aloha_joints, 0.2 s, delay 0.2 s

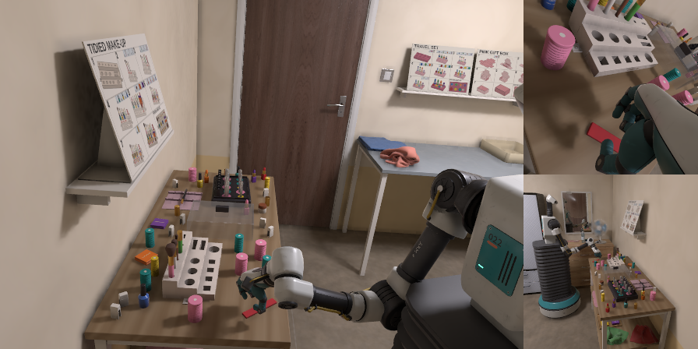R joints 17 1 100 -33 -96 59, 463 -329 31, 0 0 -100, 38 -92 0, 20, tips 16 23 107, 17 71 107, 7 43 74, -10 40 66, -21 39 59. Torso joints 312. Base. Camera 697 423 751, -27 -88 -39, -96 26 8
[0.290, 0.014, 1.741, -0.576, -1.671, 1.029, 0.21, 0.016, 0.023, 0.107, 0.017, 0.071, 0.107, 0.007, 0.043, 0.074, -0.010, 0.040, 0.066, -0.021, 0.039, 0.059, 0.312, 0.000, 0.000, 0.000]

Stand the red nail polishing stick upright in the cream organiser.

[0.258, 0.003, 1.692, -0.593, -1.600, 1.060, 0.21, 0.016, 0.023, 0.107, 0.017, 0.071, 0.107, 0.007, 0.043, 0.073, -0.010, 0.040, 0.066, -0.021, 0.039, 0.059, 0.312, 0.000, 0.000, 0.000]
